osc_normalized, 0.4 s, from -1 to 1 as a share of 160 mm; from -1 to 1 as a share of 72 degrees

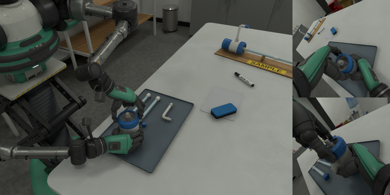R 492 33 52, -18 93 -33, 98 19 2, 43, tips 15 17 123, 22 76 124, 4 75 124, -12 80 121, -28 83 109. L 494 15 126, -1 -5 -100, -68 -74 4, 71, tips 14 -4 124, 24 -90 125, 6 -89 125, -10 -40 66, -22 -39 59. Base. Camera 858 -426 667, -42 66 -63, 86 51 -4

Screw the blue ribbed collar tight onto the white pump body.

[0.000, 0.000, 0.000, 0.000, 0.000, 0.000, 0.40, 0.000, 0.000, 0.000, 0.000, 0.000, 0.000, 0.000, 0.000, 0.000, 0.000, 0.000, 0.000, 0.000, 0.000, 0.000, 0.004, -0.008, 0.001, 0.004, 0.003, 0.181, -0.10, 0.017, -0.188, -0.026, -0.008, 0.100, -0.003, -0.002, 0.080, -0.015, 0.000, 0.003, -0.016, 0.005, -0.006, -0.013, 0.000, 0.000, 0.000]
